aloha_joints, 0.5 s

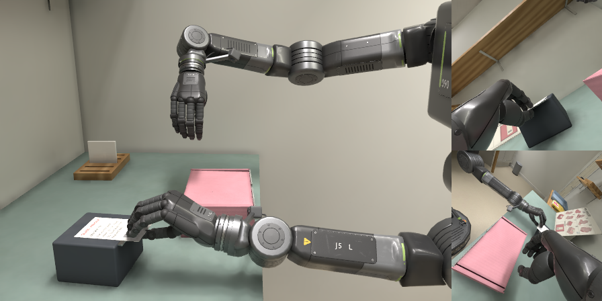R joints 79 16 -57 47 95 -89 -69, 588 -93 982, 0 0 -100, -11 99 0, 26, tips 15 26 124, 21 67 125, 4 68 125, -12 68 121, -27 70 109. L joints 14 -3 2 83 -48 5 45, 632 199 879, 88 -2 -47, -47 1 -88, 2, tips 15 -38 125, 21 -54 126, 4 -55 126, -12 -55 122, -28 -56 109. Torso joints 306. Base. Camera 405 804 1200, 12 -95 -28, -99 -13 -1
[0.243, -0.045, 0.043, 1.457, -0.838, 0.088, 0.793, 0.02, 0.015, -0.038, 0.125, 0.021, -0.054, 0.126, 0.004, -0.055, 0.126, -0.012, -0.055, 0.122, -0.028, -0.056, 0.109, 1.378, 0.284, -0.989, 0.816, 1.662, -1.559, -1.205, 0.27, 0.015, 0.026, 0.124, 0.021, 0.067, 0.125, 0.004, 0.068, 0.125, -0.012, 0.068, 0.121, -0.027, 0.070, 0.109, 0.306, 0.000, 0.000, 0.000]

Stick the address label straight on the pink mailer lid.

[0.183, 0.008, -0.018, 1.570, -0.813, 0.010, 0.826, 0.00, 0.016, -0.050, 0.120, 0.020, -0.046, 0.123, 0.005, -0.053, 0.124, -0.012, -0.049, 0.121, -0.028, -0.050, 0.109, 1.377, 0.285, -0.989, 0.821, 1.662, -1.559, -1.202, 0.28, 0.015, 0.026, 0.124, 0.021, 0.067, 0.125, 0.004, 0.068, 0.125, -0.012, 0.068, 0.121, -0.027, 0.070, 0.109, 0.306, 0.000, 0.000, 0.000]
